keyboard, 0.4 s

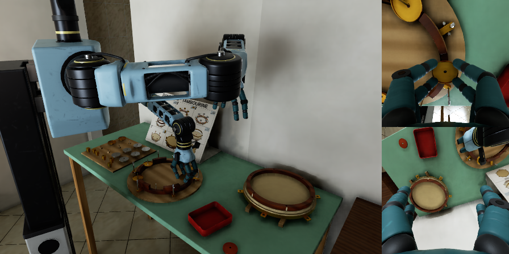R 135 287 849, 0 100 0, -46 0 89, 112, tips 19 -66 131, 19 66 131, -19 66 131, -19 -66 131. L -26 584 888, 1 100 0, 74 -1 -67, 24, tips 19 20 131, 19 -21 131, -19 -21 131, -19 21 130. Base. Camera 651, 0 38 92, 100 0 0

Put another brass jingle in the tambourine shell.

L> f9 x16
